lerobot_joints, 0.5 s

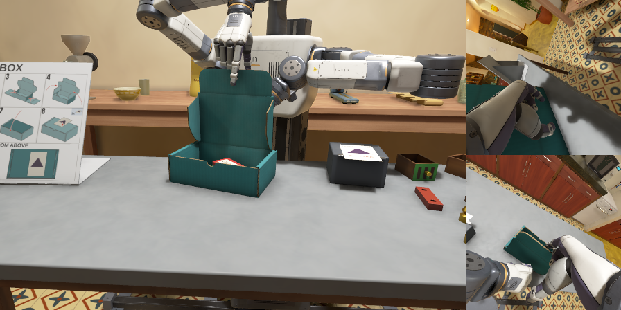R joints 118 10 -87 96 93 -89 77, 458 78 241, -19 -3 -98, 97 17 -19, 71, tips 15 -12 123, 16 106 124, 7 43 74, -10 40 66, -22 39 59. L joints 86 54 -90 135 62 -52 -2, 440 82 62, 44 5 -90, -13 99 0, 33, tips 15 -14 124, 15 -80 125, 6 -43 74, -10 -40 66, -21 -39 59. Torso joints 579. Base. Camera 1151 444 287, -83 -46 -31, -49 87 1
{"right_j1.pos": 117.7, "right_j2.pos": 10.2, "right_j3.pos": -87.0, "right_j4.pos": 96.2, "right_j5.pos": 93.0, "right_j6.pos": -88.9, "right_j7.pos": 77.4, "right_grip.pos": 74, "right_thumb_x.pos": 15.2, "right_thumb_y.pos": -11.9, "right_thumb_z.pos": 123.1, "right_index_x.pos": 15.5, "right_index_y.pos": 105.7, "right_index_z.pos": 123.7, "right_middle_x.pos": 6.6, "right_middle_y.pos": 42.8, "right_middle_z.pos": 73.9, "right_ring_x.pos": -9.7, "right_ring_y.pos": 40.2, "right_ring_z.pos": 66.0, "right_little_x.pos": -21.6, "right_little_y.pos": 39.2, "right_little_z.pos": 59.2, "left_j1.pos": 86.1, "left_j2.pos": 54.3, "left_j3.pos": -89.5, "left_j4.pos": 134.9, "left_j5.pos": 61.8, "left_j6.pos": -51.8, "left_j7.pos": -2.1, "left_grip.pos": 35, "left_thumb_x.pos": 15.1, "left_thumb_y.pos": -13.5, "left_thumb_z.pos": 124.2, "left_index_x.pos": 15.0, "left_index_y.pos": -80.0, "left_index_z.pos": 125.3, "left_middle_x.pos": 5.9, "left_middle_y.pos": -43.3, "left_middle_z.pos": 74.4, "left_ring_x.pos": -9.7, "left_ring_y.pos": -40.2, "left_ring_z.pos": 66.2, "left_little_x.pos": -20.9, "left_little_y.pos": -38.8, "left_little_z.pos": 59.5, "t1.pos": 579.4, "forward.pos": 0.0, "left.pos": 0.0, "turn_left.pos": 0.0}

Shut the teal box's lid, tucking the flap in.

{"right_j1.pos": 115.3, "right_j2.pos": 8.1, "right_j3.pos": -89.5, "right_j4.pos": 87.7, "right_j5.pos": 91.4, "right_j6.pos": -86.5, "right_j7.pos": 70.8, "right_grip.pos": 75, "right_thumb_x.pos": 15.2, "right_thumb_y.pos": -12.2, "right_thumb_z.pos": 123.3, "right_index_x.pos": 15.6, "right_index_y.pos": 105.7, "right_index_z.pos": 123.9, "right_middle_x.pos": 5.8, "right_middle_y.pos": 44.0, "right_middle_z.pos": 75.0, "right_ring_x.pos": -9.7, "right_ring_y.pos": 40.2, "right_ring_z.pos": 66.1, "right_little_x.pos": -21.4, "right_little_y.pos": 39.2, "right_little_z.pos": 59.3, "left_j1.pos": 85.8, "left_j2.pos": 53.9, "left_j3.pos": -89.5, "left_j4.pos": 132.8, "left_j5.pos": 59.7, "left_j6.pos": -51.3, "left_j7.pos": -3.1, "left_grip.pos": 34, "left_thumb_x.pos": 15.2, "left_thumb_y.pos": -13.3, "left_thumb_z.pos": 124.2, "left_index_x.pos": 15.2, "left_index_y.pos": -80.3, "left_index_z.pos": 125.4, "left_middle_x.pos": 5.6, "left_middle_y.pos": -43.4, "left_middle_z.pos": 73.9, "left_ring_x.pos": -10.2, "left_ring_y.pos": -40.2, "left_ring_z.pos": 66.0, "left_little_x.pos": -21.3, "left_little_y.pos": -38.9, "left_little_z.pos": 59.0, "t1.pos": 578.6, "forward.pos": 0.0, "left.pos": 0.0, "turn_left.pos": 0.0}
